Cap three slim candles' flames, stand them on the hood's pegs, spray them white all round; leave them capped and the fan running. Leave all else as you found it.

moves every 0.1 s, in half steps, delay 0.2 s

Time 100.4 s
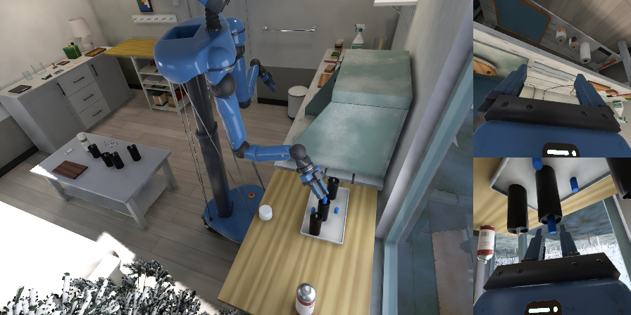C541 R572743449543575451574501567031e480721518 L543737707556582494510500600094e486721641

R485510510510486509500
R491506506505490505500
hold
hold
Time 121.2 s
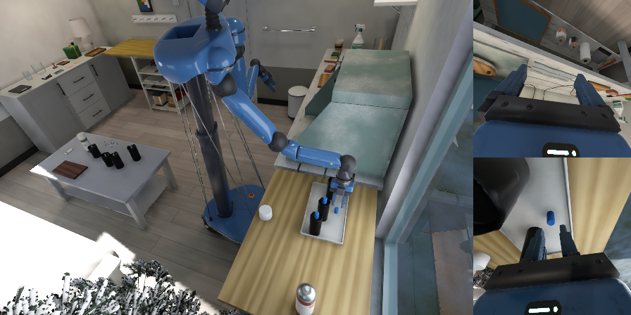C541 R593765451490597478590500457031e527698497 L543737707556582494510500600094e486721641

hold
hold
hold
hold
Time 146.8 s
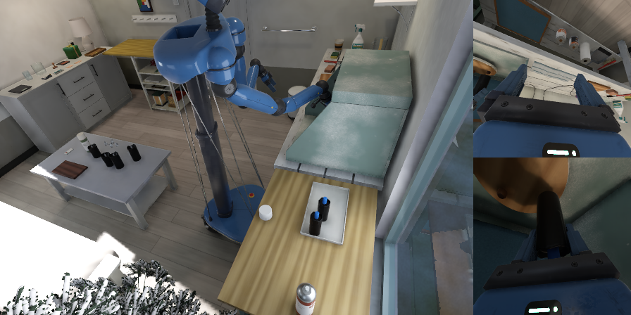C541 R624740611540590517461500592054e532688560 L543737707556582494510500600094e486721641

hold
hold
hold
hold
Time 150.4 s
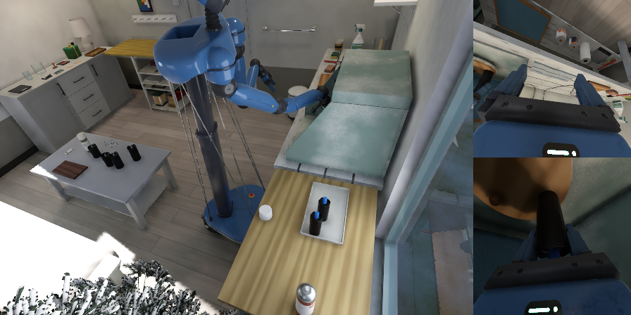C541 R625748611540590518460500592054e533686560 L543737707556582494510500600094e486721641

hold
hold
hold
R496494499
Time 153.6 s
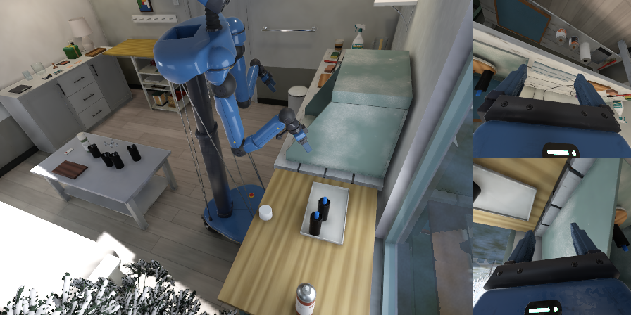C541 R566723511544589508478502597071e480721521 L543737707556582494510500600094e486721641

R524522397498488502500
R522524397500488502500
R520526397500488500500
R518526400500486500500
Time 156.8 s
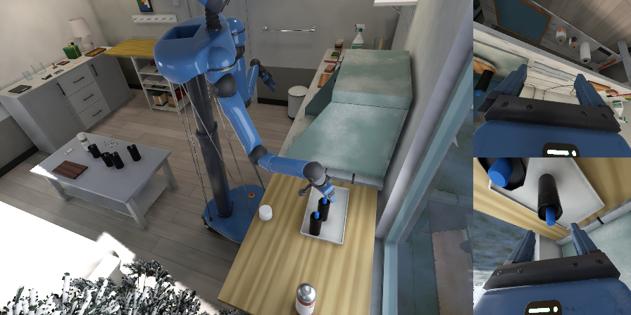C541 R578740447538590521451500587071e503709490 L543737707556582494510500600094e486721641

hold
hold
R500510500500500498497
R500526502
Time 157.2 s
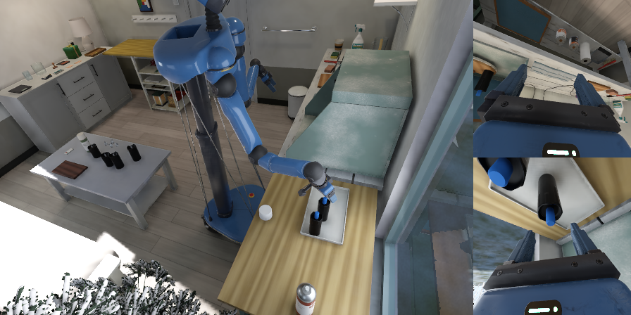C541 R578740447538590521451500587071e503709490 L543737707556582494510500600094e486721641

R500546502
R500564502
R498568500
R500560500
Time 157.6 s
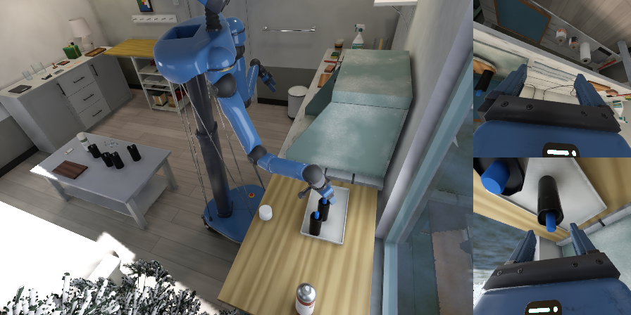C541 R578747447538590521451500587068e501710492 L543737707556582494510500600094e486721641

R500544500
R498530500500500500497
R498516500
R500506500
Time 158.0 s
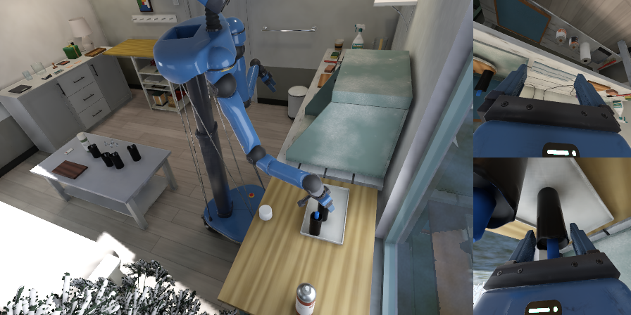C541 R578759447538590521451500587065e500711493 L543737707556582494510500600094e486721641

hold
hold
R500500500500500500480
hold
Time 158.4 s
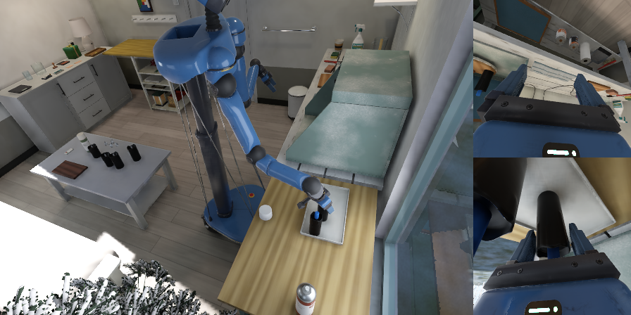C541 R578761447538590521451500587065e500711493 L543737707556582494510500600094e486721641

hold
hold
hold
hold
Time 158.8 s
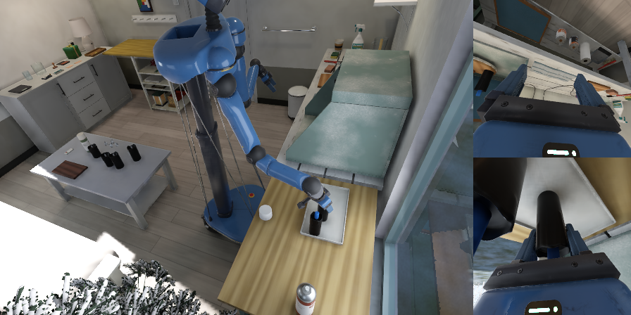C541 R578761447538590521451500587054e500711493 L543737707556582494510500600094e486721641

hold
hold
hold
hold
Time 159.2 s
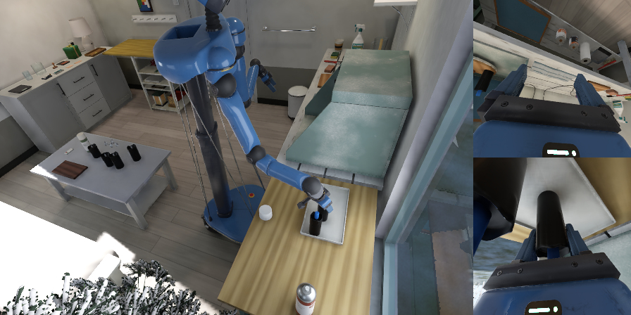C541 R578761447539590521451500587054e500711493 L543737707556582494510500600094e486721641

hold
hold
hold
hold
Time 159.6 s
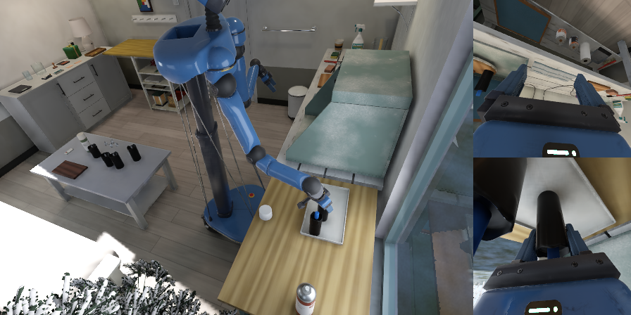C541 R578761447539590521451500587054e500711493 L543737707556582494510500600094e486721641

hold
hold
hold
hold
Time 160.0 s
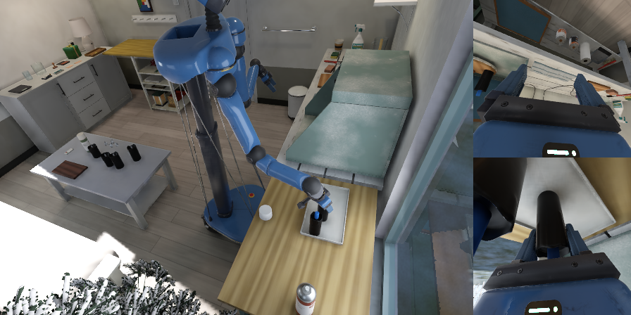C541 R578761447539590521451500587054e500711493 L543737707556582494510500600094e486721641

hold
R500496500
R500484500
R499470504
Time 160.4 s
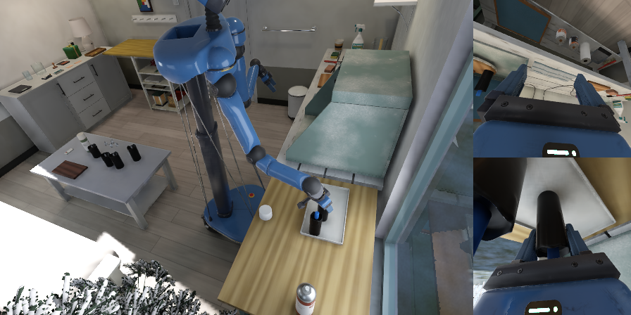C541 R578761447538590521451500587054e500711493 L543737707556582494510500600094e486721641

R492458526500498500500
R484450551500496500500
R478456575500494500500
R473468594500492502500
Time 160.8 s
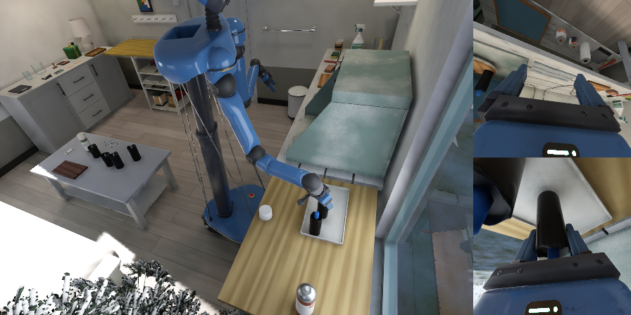C541 R577755450538590522451500587054e500712494 L543737707556583494510500600094e486721641

R470476600502490502500
R470478600502490502500
R468480600502490502500
R466480601502492502500
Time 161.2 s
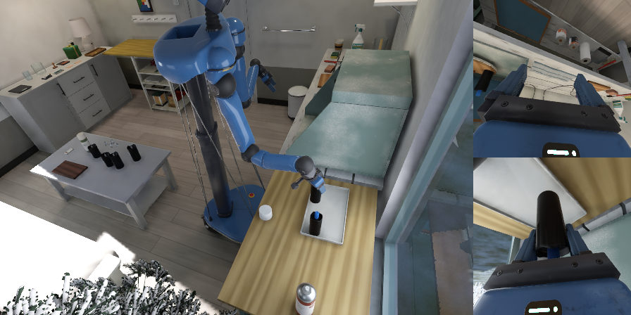C541 R571747471536590524445500584054e490718508 L543737707556582494510500600094e486721641

R466478601502492500500
R466478601502490500500
R465478599502492502500
R463478599502492502500
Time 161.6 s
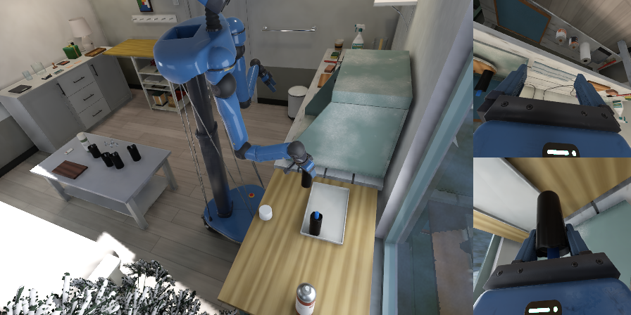C541 R563742493534590526441499580054e480721518 L543737707556583494510500600094e486721641

R463478597502492502500
R461476597502494502500
R461474597502494500500
R463474597502494500500
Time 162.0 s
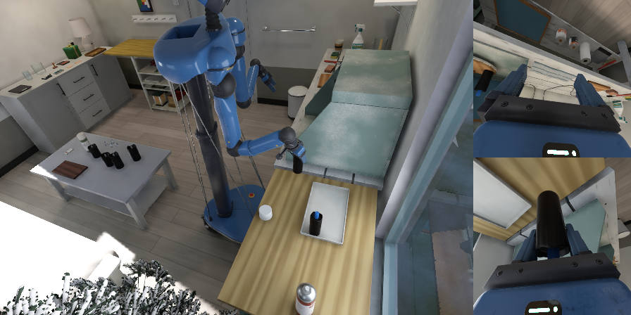C541 R555737515532591528436498577054e470722524 L543737707556583494510500600094e486721641

R467472599502494502500
R472472600
R480474601504498501500
R490474601
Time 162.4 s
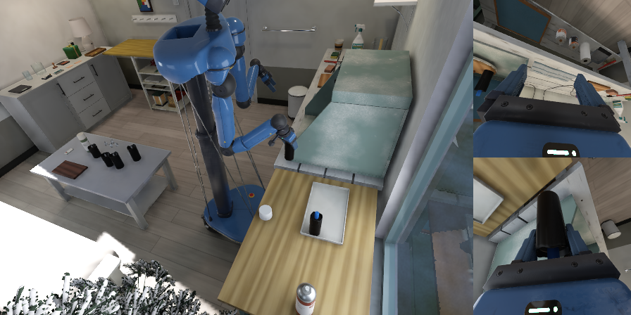C541 R547731536530591530433498575054e462721524 L543737707556582494510500600094e486721641

R512476599502500500500
R536482595502504500500
R562492583502506500500
R582500568502506500500
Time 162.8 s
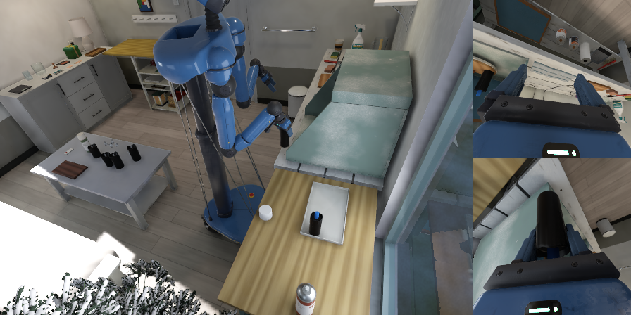C541 R546726555530590531433497575054e466721523 L543737707556582494510500600094e486721641

R595508551500508498500
R600512542500508498500
R603514534500508498500
R604516530500508498500
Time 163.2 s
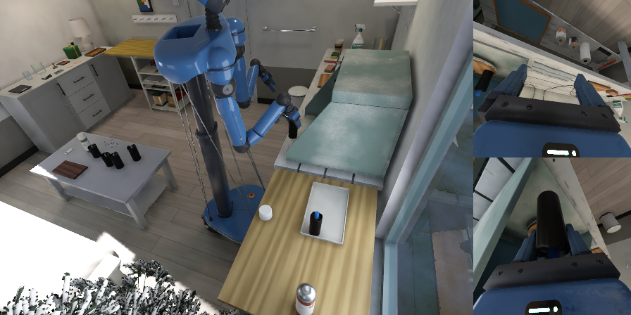C541 R565727572532590529438497578054e488720531 L543737707556583494510500600094e486721641

R603518526500508498500
R605518521499508496500
R606520519499508496500
R606520519498508498500
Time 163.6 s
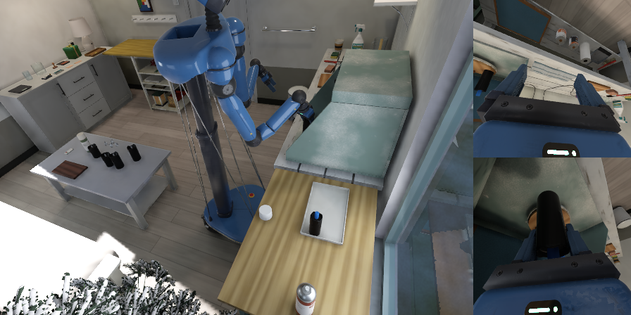C541 R584730577534590527442497581054e500716535 L543737707556582494510500600094e486721641

R604520518498508498500
R604520518500508498500
R602520516500508498500
R593518511500508498500
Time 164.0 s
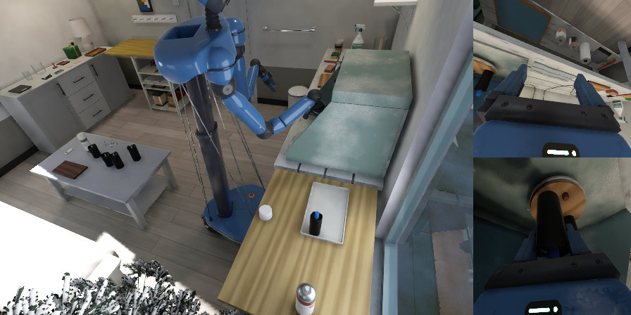C541 R610736582536590524447499585054e519706542 L543737707556582494510500600094e486721641

R568512507
R543506503500502498500
R520502501498502498500
hold
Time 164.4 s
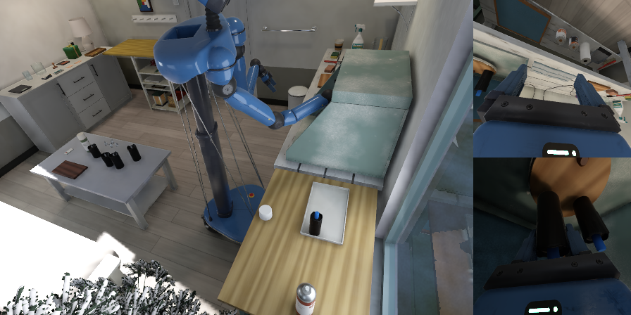C541 R627739585537590522451499587054e531696545 L543737707556583494510500600094e486721641

R500498500
hold
hold
hold
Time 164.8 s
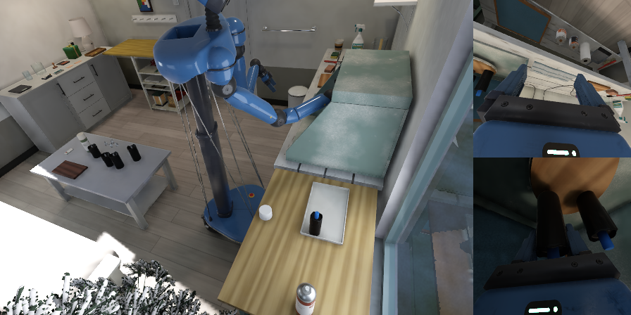C541 R628740585538590521451500587054e531696545 L543737707556582494510500600094e486721641

hold
hold
hold
hold
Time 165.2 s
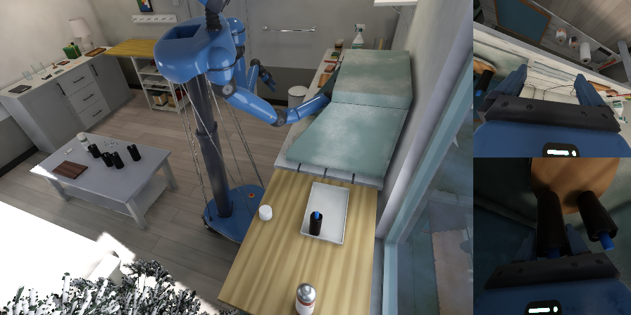C541 R629740585538590521451500587054e531696545 L543737707556583494510500600094e486721641

hold
hold
hold
hold
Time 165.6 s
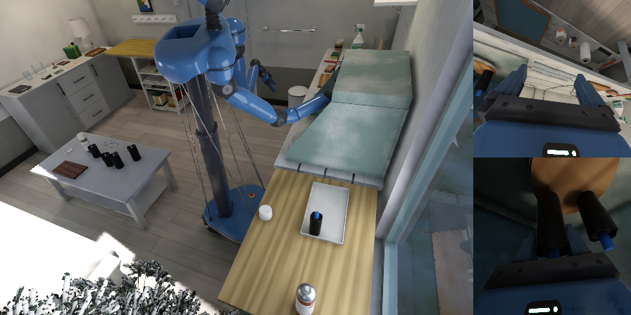C541 R628740585538590521451500587054e531696545 L543737707556582494510500600094e486721641

hold
hold
hold
hold
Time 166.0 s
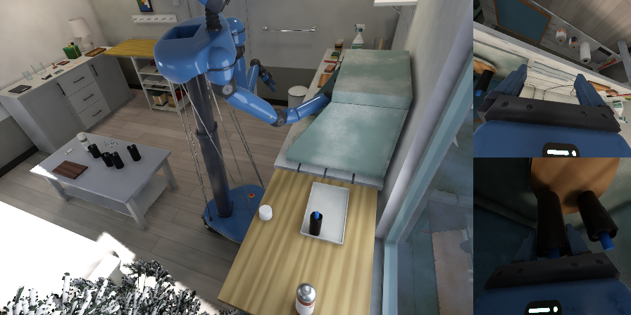C541 R629740585538590521451500587054e531696545 L543737707556582494510500600094e486721641

hold
hold
hold
hold
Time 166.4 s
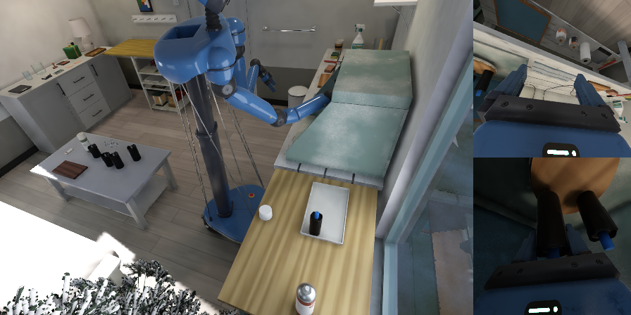C541 R629740585538590521451500587054e531696545 L543737707556582494510500600094e486721641

hold
hold
hold
hold
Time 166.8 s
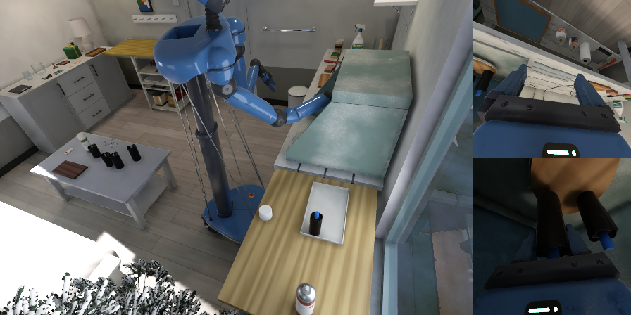C541 R629740585538590521451500587054e531696545 L543737707556582494510500600094e486721641

hold
hold
hold
R500510498
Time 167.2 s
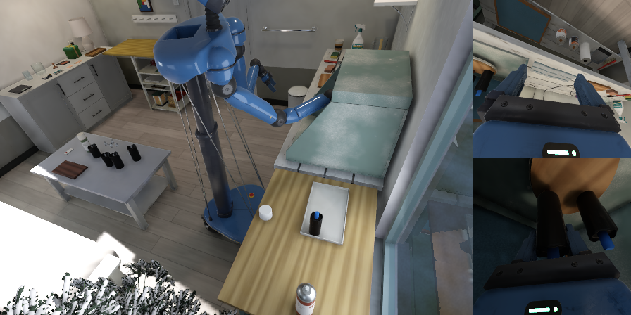C541 R629740585538590521451500587054e531696545 L543737707556582494510500600094e486721641

R498520498
R498524498
R500522500502500500500
R500520500
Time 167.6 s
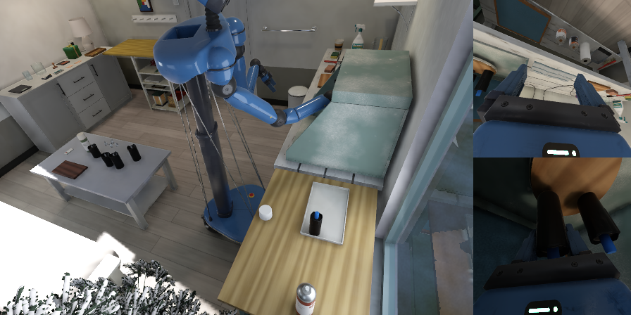C541 R628743585538590521451500587054e531696545 L543737707556582494510500600094e486721641

R498520500
R498516500
R498512500
R500506500
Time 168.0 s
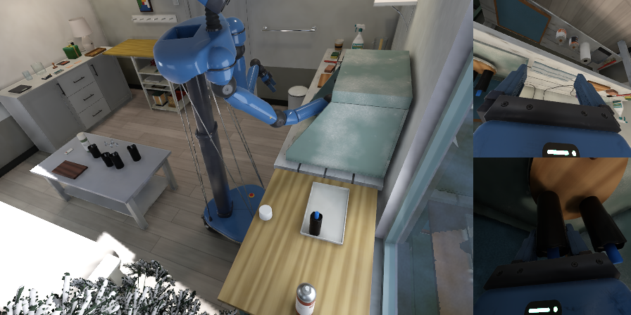C541 R628747585538590522451499587054e531696545 L543737707556582494510500600094e486721641

hold
hold
R500504498
hold
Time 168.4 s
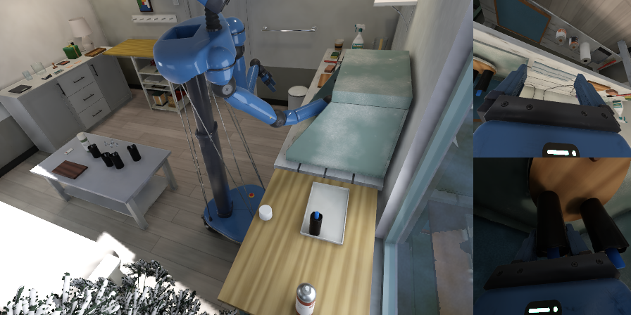C541 R628748585539590522451500587054e531696545 L543737707556582494510500600094e486721641

hold
hold
hold
hold
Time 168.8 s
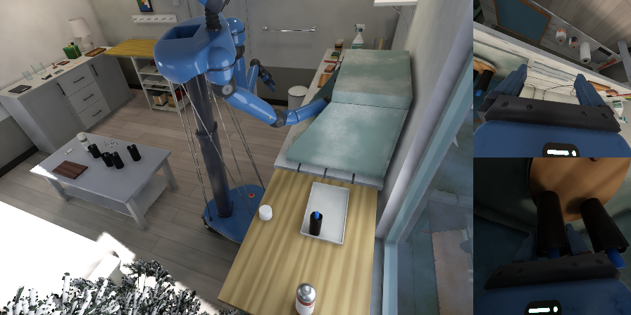C541 R628748585538590522451500587054e531696545 L543737707556582494510500600094e486721641

hold
hold
hold
hold
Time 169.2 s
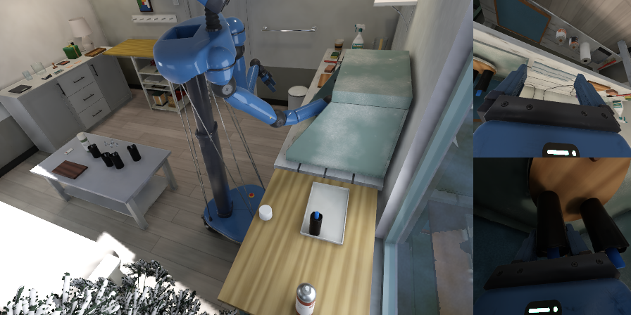C541 R628748585538590522451500587054e531696545 L543737707556582494510500600094e486721641

hold
hold
hold
R500500500
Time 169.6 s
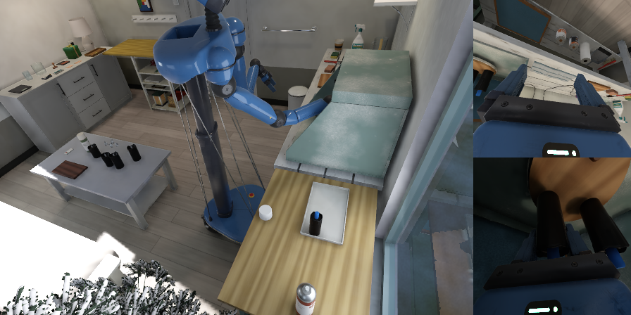C541 R628748585538590522451500587054e531696545 L543737707556582494510500600094e486721641

hold
hold
hold
hold
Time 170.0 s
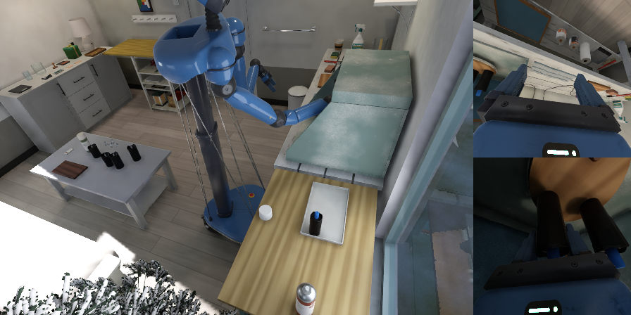C541 R629748585538590522451500587054e531696545 L543737707556582494510500600094e486721641

R500500500500500500515
hold
hold
hold
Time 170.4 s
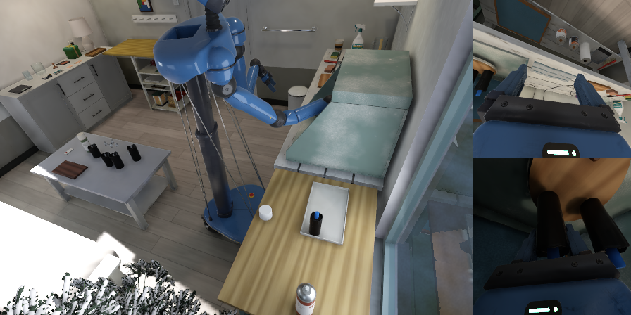C541 R628748585538590522451500587054e531696545 L543737707556582494510500600094e486721641

hold
hold
R493494495
R484486490
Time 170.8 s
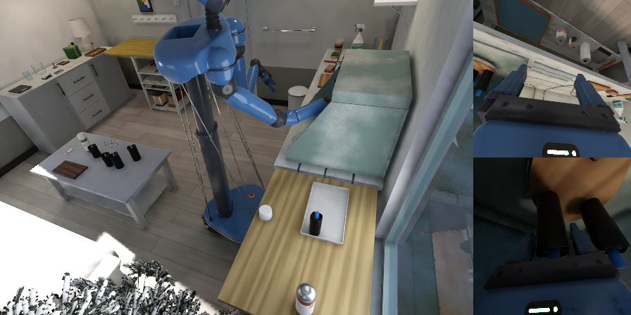C541 R629748585538590522451500587069e531696545 L543737707556582494510500600094e486721641

R467476485500502500500
R444462481500506500500
R422454480500508498500
R410454482500510498500
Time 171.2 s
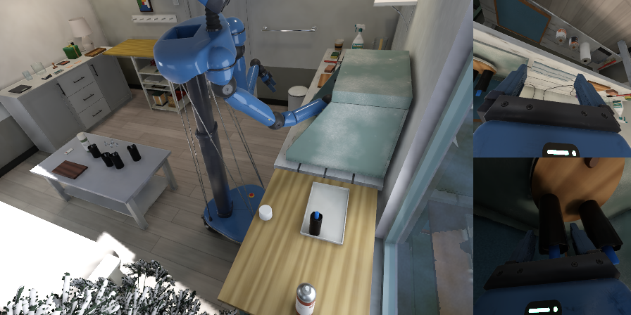C541 R623744583538590521453500588069e524702543 L543737707556583494510500600094e486721641

R406458483500514498500
R404460483498514498500
R404462481498514498500
R405464477500514498500
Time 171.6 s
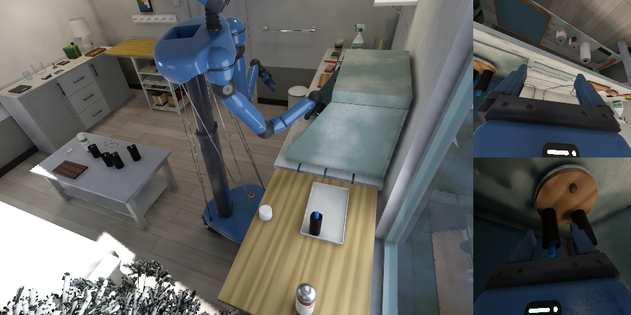C541 R604734578542589517461501592069e508712539 L543737707556582494510500600094e486721641

R404464473500516498500
R406464469500516500500
R408466460498516500500
R411470454498516498500
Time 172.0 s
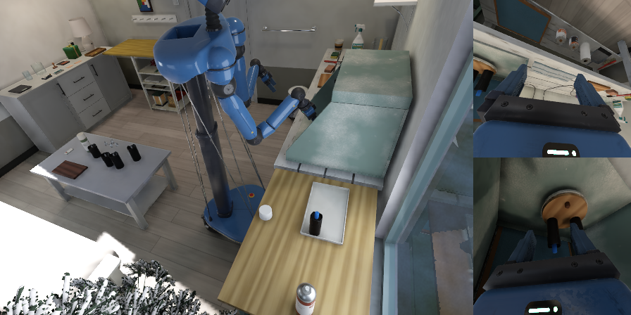C541 R583726573546588512471502596069e494718535 L543737707556582494510500600094e486721641

R419476440500514498500
R431484424500514500500
R449494411498514500503
R469502400498512500500
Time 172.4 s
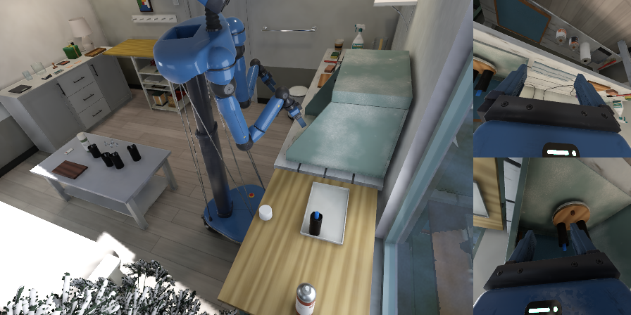C541 R564720561548588507482502598069e481721528 L543737707556582494510500600094e486721641

R487510395498508500500
R501516394498506500500
R510518397500504498500
R516518396
